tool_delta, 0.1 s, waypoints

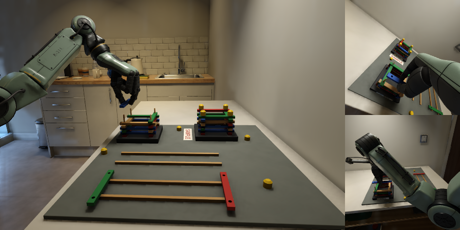R -161 144 731, 0 100 -2, 99 0 -13, 1, tips 20 42 148, 22 70 149, 8 54 76, -13 51 67. Base. Camera 284, 0 26 96, 100 2 0

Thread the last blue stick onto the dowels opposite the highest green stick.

R504499506500501500499t501510497i501492498m500500500r500499500 B500500500
